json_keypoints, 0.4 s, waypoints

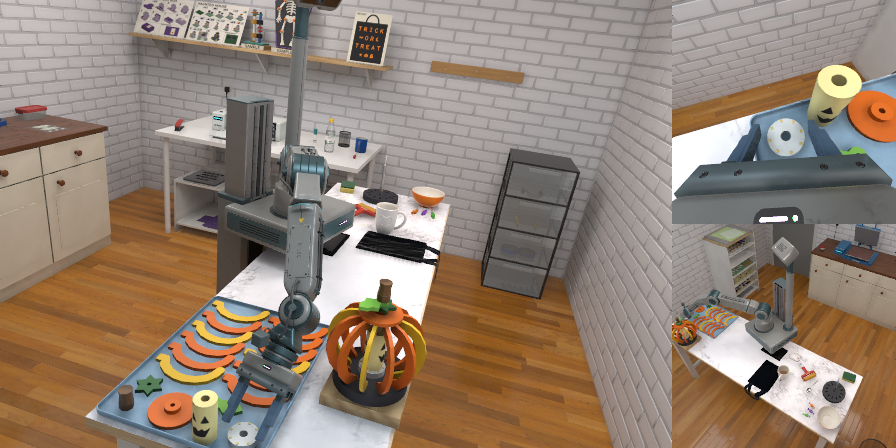R 457 -696 40, 2 -71 -70, -100 -3 0, 67. Base. Camera 893 -1237 738, -44 81 -38, 85 52 11
{"arm": {"points": [454.7, -610.1, 124.4, 500.7, -694.3, 40.3, 414.0, -697.1, 40.3]}, "base": [0.0, 0.0, 0.000]}

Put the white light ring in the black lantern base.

{"arm": {"points": [453.0, -609.2, 100.6, 499.5, -693.2, 16.5, 412.7, -696.4, 16.6]}}
